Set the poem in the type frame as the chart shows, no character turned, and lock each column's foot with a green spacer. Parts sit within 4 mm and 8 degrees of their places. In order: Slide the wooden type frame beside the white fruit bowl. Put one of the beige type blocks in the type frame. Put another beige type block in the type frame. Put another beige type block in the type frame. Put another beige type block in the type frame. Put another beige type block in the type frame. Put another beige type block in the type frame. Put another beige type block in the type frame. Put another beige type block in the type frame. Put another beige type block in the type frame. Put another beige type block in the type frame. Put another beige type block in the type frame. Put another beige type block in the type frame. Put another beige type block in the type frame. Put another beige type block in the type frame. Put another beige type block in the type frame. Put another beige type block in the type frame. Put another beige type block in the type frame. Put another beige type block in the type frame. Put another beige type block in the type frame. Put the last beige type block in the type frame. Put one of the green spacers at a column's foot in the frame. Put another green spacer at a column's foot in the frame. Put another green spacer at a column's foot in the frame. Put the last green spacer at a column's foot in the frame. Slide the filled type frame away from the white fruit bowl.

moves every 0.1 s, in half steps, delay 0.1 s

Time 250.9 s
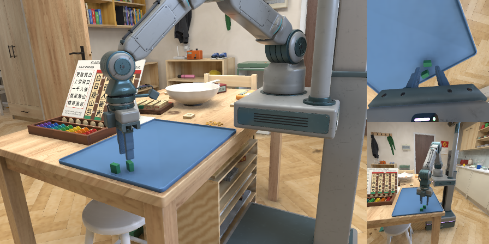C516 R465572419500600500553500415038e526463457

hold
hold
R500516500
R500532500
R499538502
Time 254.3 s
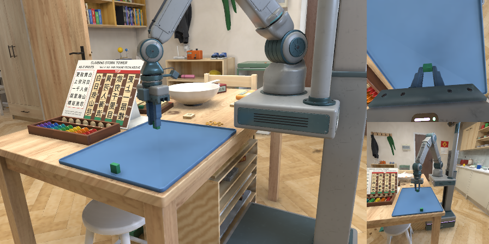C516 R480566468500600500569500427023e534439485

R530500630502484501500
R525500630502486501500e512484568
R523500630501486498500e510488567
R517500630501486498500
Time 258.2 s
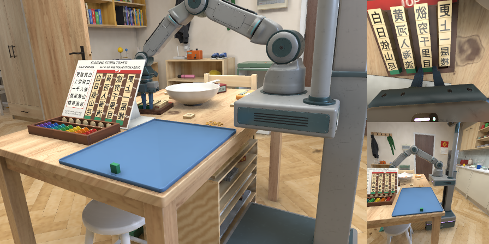C516 R458578575500600500595500468023e522466548

hold
hold
R500488500
R500464500
R510450497
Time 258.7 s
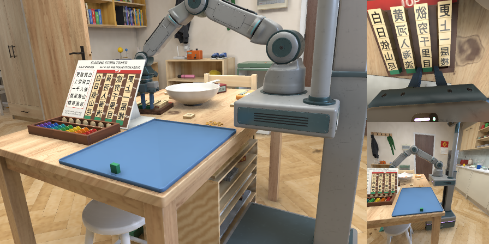C516 R458577575500600500595500468031e522465548

R526452492
R550470484500502500507
R576486472500504500500
R595496454500504500500
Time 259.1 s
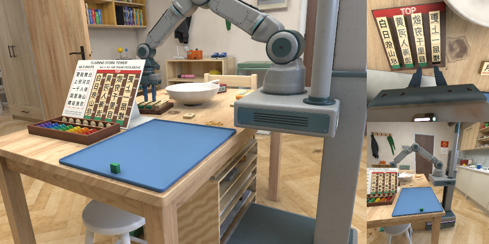C516 R465568573500600500594500467038e530453545

R602498435500504500500
R597500414498504499500
R582500396498504499500
R564500383498506499500
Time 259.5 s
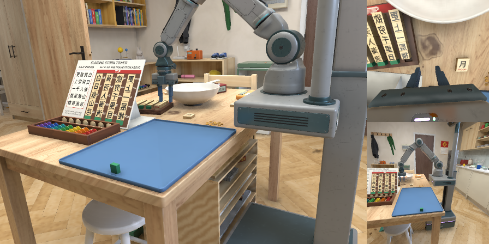C516 R483568561499600500593501464038e537443540

R546500374501506498500
R528500370501506498500
R510500366498504499500
R498500365498504499500e491490420
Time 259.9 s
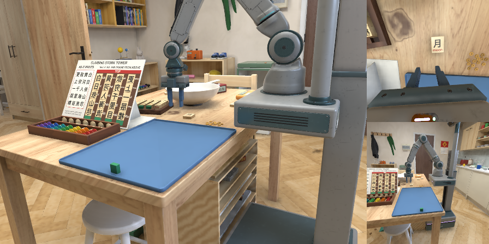C516 R494568532500600501592501460038e539434522

R489500366498504499500e488498417
R481500365500506500500
R474498367500506500500
R467500369498504499500
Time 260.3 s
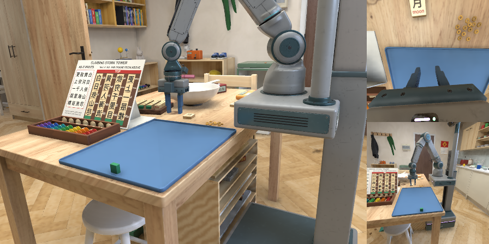C516 R492568508500600500590500457038e537434509

R462500369498504499500
R457500372498504499500
R455500373500504500500
R452500374500506500500
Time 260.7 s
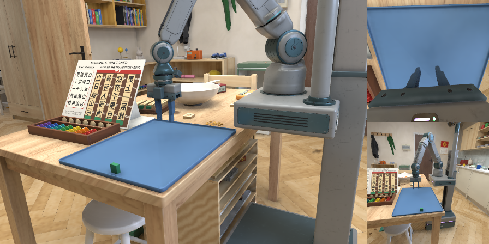C516 R485568481500600500589500454038e534437493

R449500375499506502500
R447500377497504501500
R444500378498504499500
R442500379500506500500e478556430
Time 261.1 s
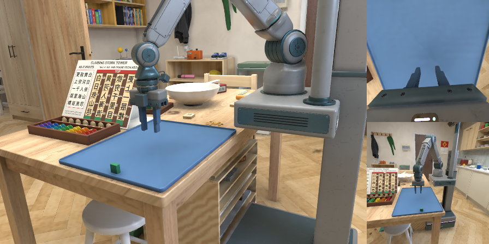C516 R475568454500600500587500451038e529445479

R442502379499506502500e479564429
R443506386499504502500
R447512400499504502500
R457516419
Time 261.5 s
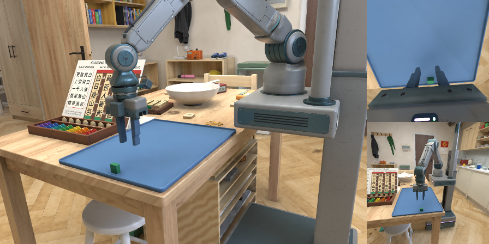C516 R463569429500600500585500447038e524459465

R469518440
R481514465498502499500
R492508487
hold
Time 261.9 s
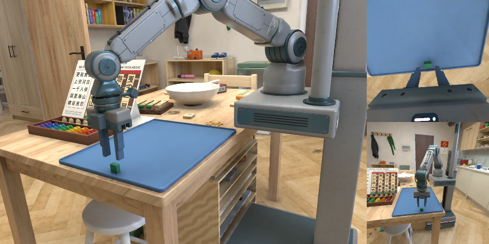C516 R456572416501600500584500446038e520471458

R499498502499500502500
hold
R500500500
hold
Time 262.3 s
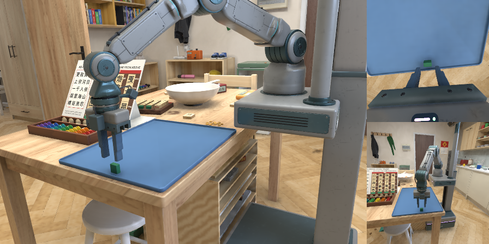C516 R456572415500600500584500446038e520472458

hold
R500516500
R498532499
R498538499
R500530500
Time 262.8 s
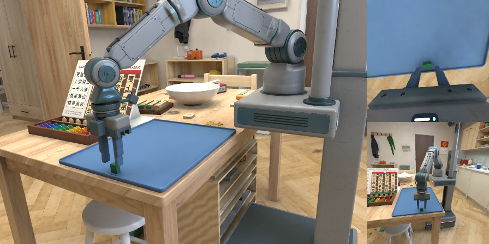C516 R455577415500600500584500446038e519475457

R502518501
hold
hold
hold
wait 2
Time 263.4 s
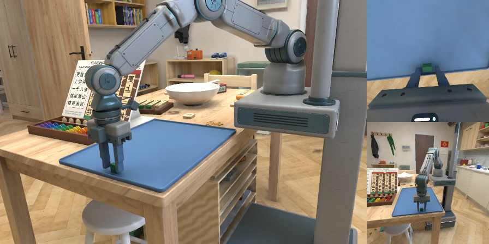C516 R456580415500600500584500446038e519476457

hold
R500500500500498500478
hold
R500500500500500500500
hold
R500488500
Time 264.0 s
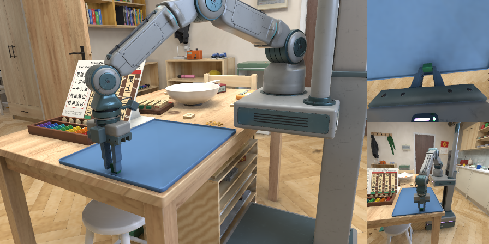C516 R455580415500600500584500446023e519476457

R500468500
R502450505500500500490
R505446510
R511452523
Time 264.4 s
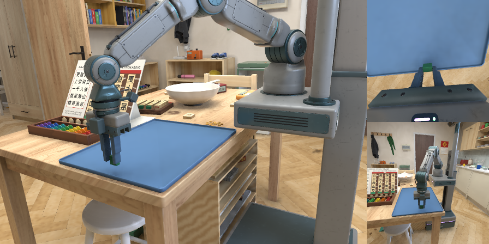C516 R456573416500600500584500446023e520473458

R520460539500498500500
R533472563500496500500
R543486588501496498500
R549498605501496498500
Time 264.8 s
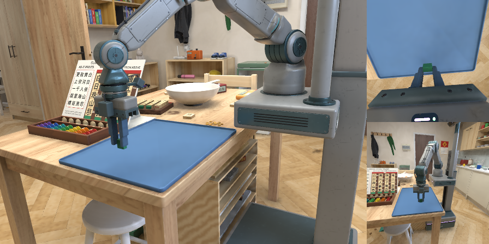C516 R462566428500600500585500448023e524458466

R552500615500496500500e527434554
R554500620500494500500
R554498622
R551500623503494499500
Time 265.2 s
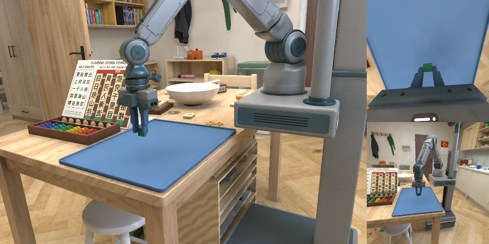C516 R471566450500600499587500451023e529447475

R549500622503494499500
R547500623501494498500
R544500625500496500500
R542500626500496500500
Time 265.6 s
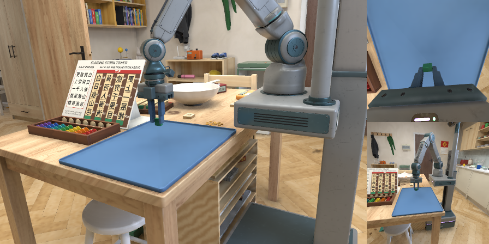C516 R482566479500600500589500454023e534437493

R539500627501494498500
R536500630501494498500
R531498631502494501500e517486564
R526498628502496501500e516492561
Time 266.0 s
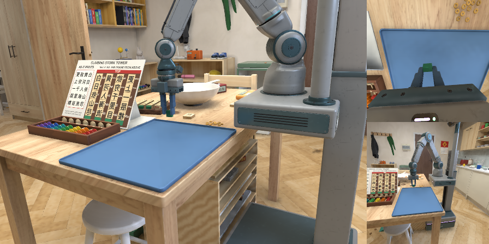C516 R490566505500600500591500458023e538433508

R519500630502496501500e512498566
R512502632501494498500
R505500634
R493500631500496500500
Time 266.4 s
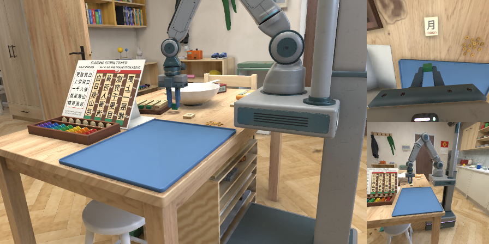C516 R492566529500600500592500461023e540433519

R476500630502494501500
R459500624502494501500
R441502615502496501500
R427506597500496500500
